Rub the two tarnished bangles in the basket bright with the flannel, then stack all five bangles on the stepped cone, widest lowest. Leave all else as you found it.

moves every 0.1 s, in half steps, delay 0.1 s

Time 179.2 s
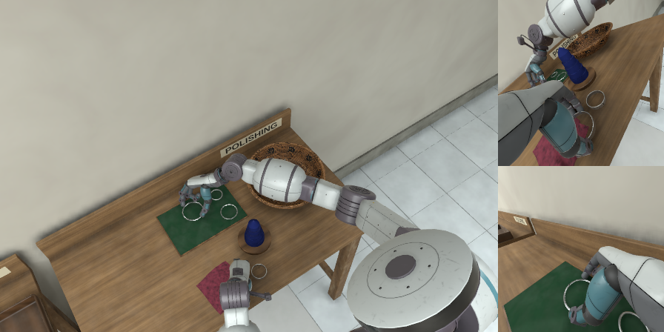C555 R431898479471582450414502552045t521513652i521603654m509554592e575849450 L480901404500600501506501400063t522485653i530402655m505401654e489894275

Rt500501500i500499499
Rt500503501i500497500m500500498
Rt500497500i500502499m500500501
Rt500499500i500501500
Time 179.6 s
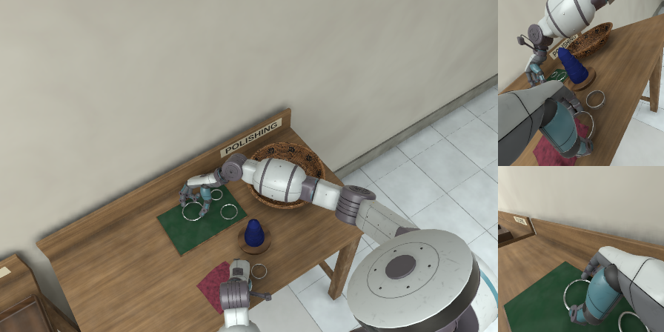C555 R431898479471582450414502552040t522516653i522599653m509555591e575849450 L480901404500600501506501400063t522484653i530402655m505401654e489894275

Rt500501500i500499499m500499500
Rt500498500i500502499m500500501
Rt500499498
Rt500498498
hold
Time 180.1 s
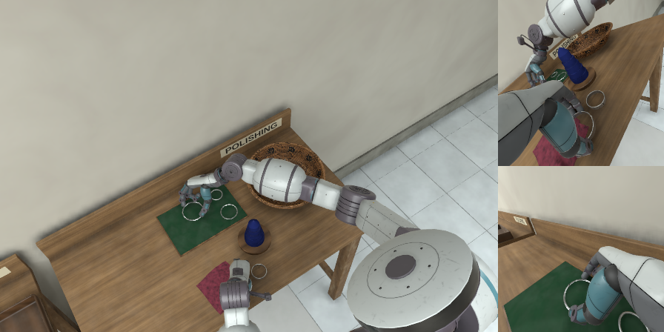C555 R431898479471582450414502552043t522514652i522601651m509554593e575849450 L480901404500600501506501400063t522485653i530402655m505401654e489894275

hold
Rt499500500
Rt498501500
Rt498501499
hold
Rt499500500
R499502498t499500500
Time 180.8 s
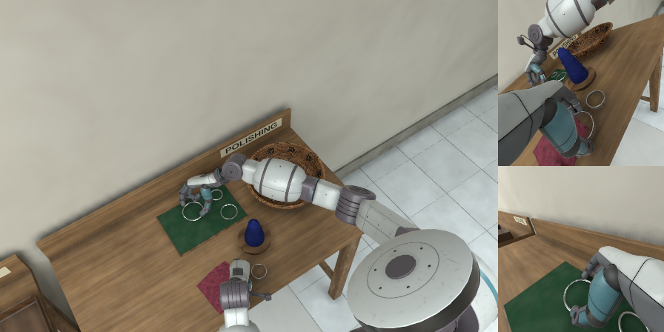C555 R431898479471582450414502552043t520515650i522603651m509554593e575849450 L480901404500600501506501400063t522485653i530402655m505401654e489894275

R499504496
R499508496
R501508498
R500508500t503501497i501496494
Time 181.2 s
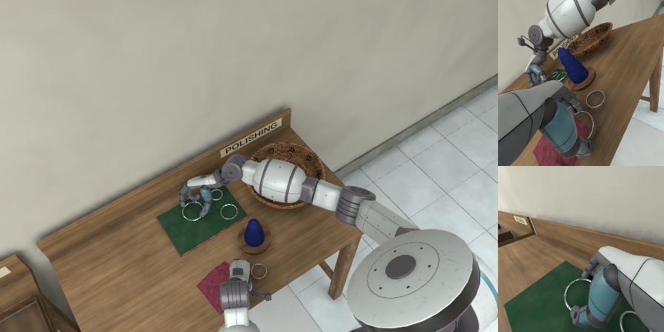C555 R431899479471582450414502552043t519515650i522603651m509554593e575850450 L480901404500600501506501400063t522485653i530402655m505401654e489894275

R500510500t503503494i501495492
R499510498t503504491i501495492
Rt501505493i500500501
R498502499t498503502i500495502m500500499
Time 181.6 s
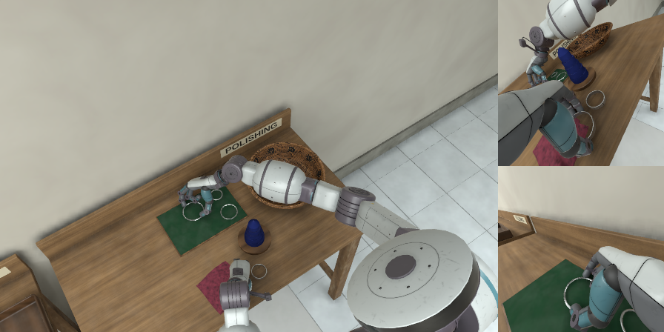C555 R431901479472582450414502551042t523516644i522602644m509554593e575850449 L480901404500600501506501400063t522485653i530402655m505401654e489894275

Rt498505504i501490502m500499496
R500506500i501489499
Rt500507499i501491497m500500496
Rm500500496
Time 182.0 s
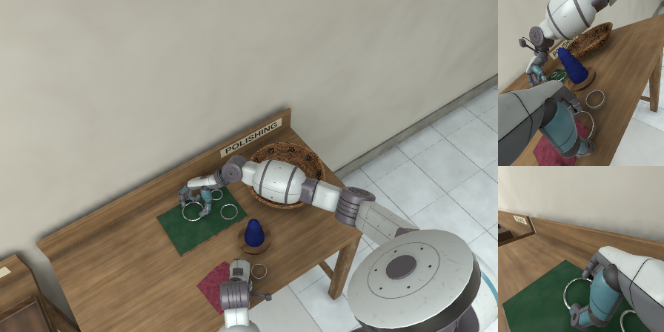C555 R431900479471582450414502552041t523516647i522600647m509554589e575850449 L480901404500600501506501400063t522485653i530402655m505401654e489894275

Rm500500496
Rm500500496
hold
Rt498506499m500500496
R500502500
